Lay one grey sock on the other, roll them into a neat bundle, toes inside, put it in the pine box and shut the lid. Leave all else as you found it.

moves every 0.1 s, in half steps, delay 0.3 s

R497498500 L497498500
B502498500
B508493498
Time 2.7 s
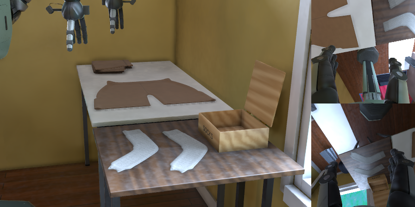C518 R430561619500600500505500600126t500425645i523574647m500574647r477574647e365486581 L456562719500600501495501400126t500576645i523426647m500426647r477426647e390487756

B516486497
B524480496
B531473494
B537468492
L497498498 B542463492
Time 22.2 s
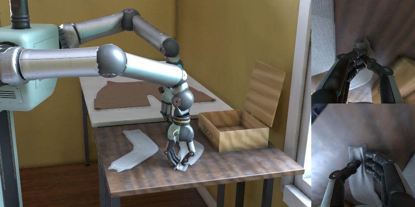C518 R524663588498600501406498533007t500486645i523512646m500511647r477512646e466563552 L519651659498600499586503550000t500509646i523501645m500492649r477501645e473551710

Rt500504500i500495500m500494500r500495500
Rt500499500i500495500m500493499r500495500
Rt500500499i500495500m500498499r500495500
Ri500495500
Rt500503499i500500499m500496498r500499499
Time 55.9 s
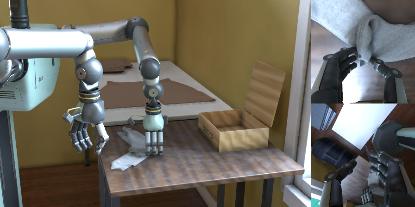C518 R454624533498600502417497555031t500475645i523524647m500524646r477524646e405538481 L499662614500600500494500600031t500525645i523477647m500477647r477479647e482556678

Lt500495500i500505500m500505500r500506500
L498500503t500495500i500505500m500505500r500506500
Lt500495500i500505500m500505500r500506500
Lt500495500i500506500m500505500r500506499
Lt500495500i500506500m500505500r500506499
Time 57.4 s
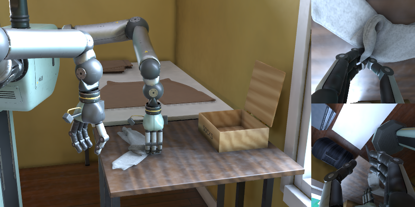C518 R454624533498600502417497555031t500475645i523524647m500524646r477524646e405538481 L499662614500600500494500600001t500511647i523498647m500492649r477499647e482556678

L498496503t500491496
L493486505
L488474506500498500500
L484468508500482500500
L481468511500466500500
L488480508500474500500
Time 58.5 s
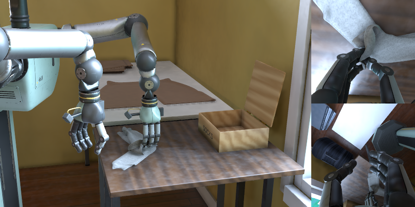C518 R454624533498600502417497555031t500475645i523524647m500524646r477524646e405538481 L496656615500600500477500597000t500510646i523501646m500492649r477502645e481554682

L499498504
hold
L499498504
hold
hold
hold
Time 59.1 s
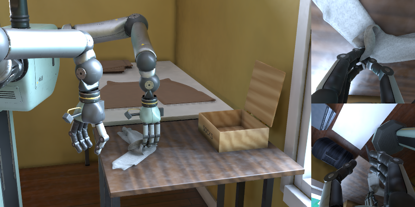C518 R454624533498600502417497555031t500475645i523524647m500524646r477524646e405538481 L496656615500600500477500597000t500510646i523501646m500492649r477502645e481554682

L485498509500480500500e499498504
L473500515500460500500
L470502515500454500500
L472506513499456502500
L476512511499462502500
L480518509500470500500
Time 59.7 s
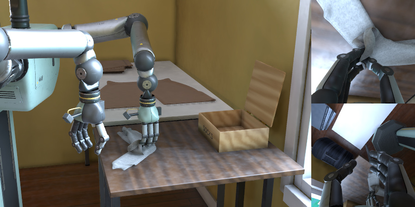C518 R454624533498600502417497555031t500475645i523524647m500524646r477524646e405538481 L493656617500600500463500593000t500510646i523501646m500492649r477502645e481554684

L488512506500484500500t500497498i500495501m500504497r500495501
L495502503500494500500t500505499i500486502m500495498r500485502
Lt500511499i500480501m500489498r500480501
Lt500513499i500483500m500488498
Lt500510500i500489500m500491499r500488500
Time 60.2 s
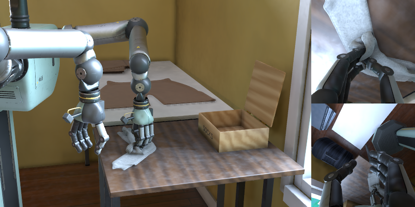C518 R454624533498600502417497555031t500475645i523524647m500524646r477524646e405538481 L488659619500600500437500578000t500510646i523501646m500491649r477502646e481558687

Lt500505500m500496500
hold
hold
hold
hold
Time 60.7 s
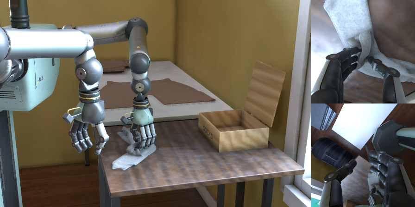C518 R454624533498600502417497555031t500475645i523524647m500524646r477524646e405538481 L488659619500600500436500577023t500521645i523481647m500480646r477481647e481558687

hold
L499498502t500502500i500498500m500499500r500498500
L499488502t500503500i500497500m500497500r500497500
L499478502i500497500
L497472498e497476498
L495470493500504500500e496462486
L491466485500522500500e493450477
L487464477500540500500
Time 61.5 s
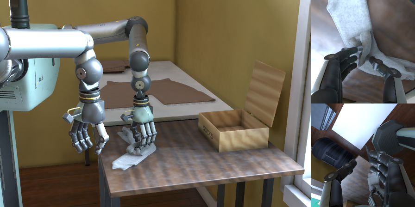C518 R454624533498600502417497555031t500475645i523524647m500524646r477524646e405538481 L488656619500600500436500577029t500524645i523478647m500478647r477478647e481557688

L484466472500550500500
L482470465500552500500
L479476458500552500500
L476484453500554500500
L474492449498554499500e495484448
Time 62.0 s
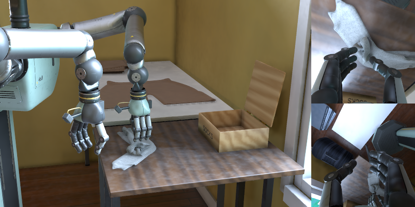C518 R454624533498600502417497555031t500475645i523524647m500524646r477524646e405538481 L485647613500600500463500593030t500524645i523477647m500477647r477477647e480547682

L473496448498554499500
L471496449500554500500
L473498448500554500500
L473498448498552499500
L474496452498550499500
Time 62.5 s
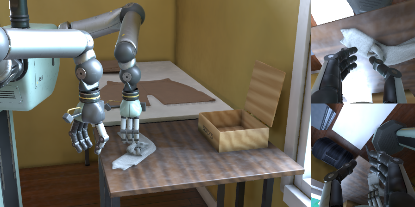C518 R454624533498600502417497555031t500475645i523524647m500524646r477524646e405538481 L478645600500600500513500599030t500524645i523477647m500477647r477477647e479542669

L484496472500532500500
L493498492
hold
hold
hold
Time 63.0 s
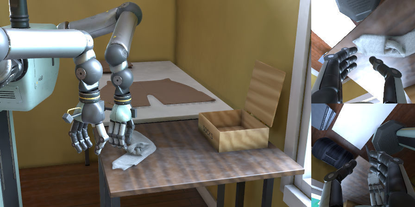C518 R454624533498600502417497555031t500475645i523524647m500524646r477524646e405538481 L473644588500600500550500587030t500524645i523477647m500477647r477477647e476540656

L498520503497500500500t500502500i500498500m500499500r500499500e502510497
L499544504497498500500m500498500r500498500
L501552506497498500500t500502500i500498500
L501548506496498502500
L501544506
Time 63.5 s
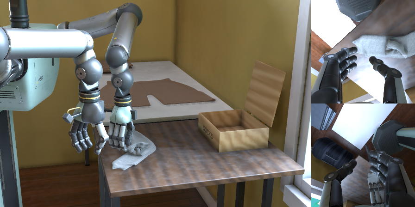C518 R454624533498600502417497555031t500475645i523524647m500524646r477524646e405538481 L473648589500600499550501587031t500525645i523477647m500477647r477477647e476541656

L499538504
L498536503
L499532502t500498500i500502500m500502500r500502500
L499518502t500495500i500505500m500505500r500506500
L499504504
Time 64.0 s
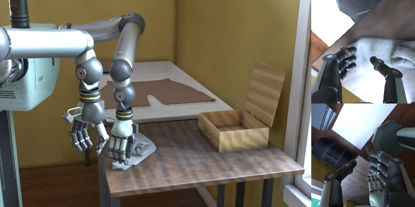C518 R454624533498600502417497555031t500475645i523524647m500524646r477524646e405538481 L473659589498600498549503587034t500526645i523475647m500475647r477475647e479550656

L501502506t500495500i500505500m500505500r500506500
Lt500495500i500506500m500505500r500506500
L499500504t500495500m500505500r500506500
L499500504i500506500m500505500r500506500
L501502506t500495500i500506500m500506500r500506500
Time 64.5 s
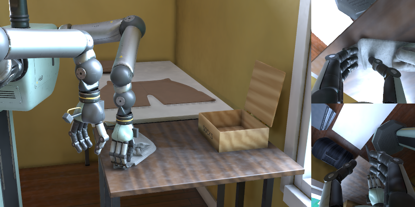C518 R454624533498600502417497555031t500475645i523524647m500524646r477524646e405538481 L474663590499600498548503587024t500522645i523480647m500480647r477481647e479553655

Li500506500m500506500r500506500
L499500504t500496501i500506500m500506500r500506500
L501500506t500496501i500506500m500506500r500506500
Lt500495501i500506500m500506500r500506500
L501502506t500494500i500506500m500506500r500506500
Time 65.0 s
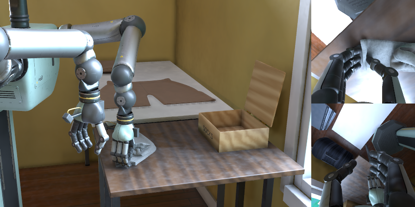C518 R454624533498600502417497555031t500475645i523524647m500524646r477524646e405538481 L474663590499600498548503587011t500516645i523488647m500488647r477490647e480553656

Lt500494499i500506499m500506499r500506499
L501502506t500498499i500506499m500507499
Lt500496498i500502499m500504498r500502499
L501502506t500493498i500502499m500506498r500503499
L501502508t500492497i500502499m500506497
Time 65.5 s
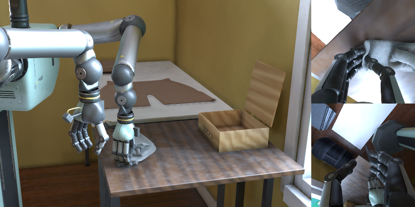C518 R454624533498600502417497555031t500475645i523524647m500524646r477524646e405538481 L474663591499600498549503587002t500512646i523496647m500492648r477497647e480552657

hold
L501502506
L501502506r500501499
L502502507e498494499
L501502508e498496499
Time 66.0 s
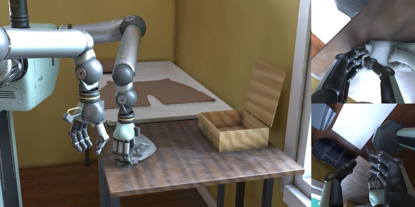C518 R454624533498600502417497555031t500475645i523524647m500524646r477524646e405538481 L475663592499600497549503587001t500511645i523498646m500492648r477500646e480553658

hold
L501502506
L501502506
L499498507497500500500
L503476512489500504500
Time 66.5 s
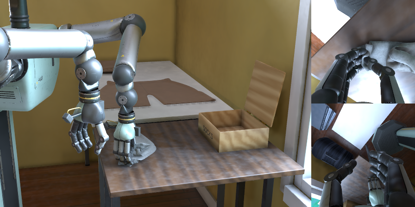C518 R454624533498600502417497555031t500475645i523524647m500524646r477524646e405538481 L475663592499600497549503587001t500511645i523498646m500491648r477500646e480552658

L506456518481500511500
L504464514485500509500
hold
hold
hold
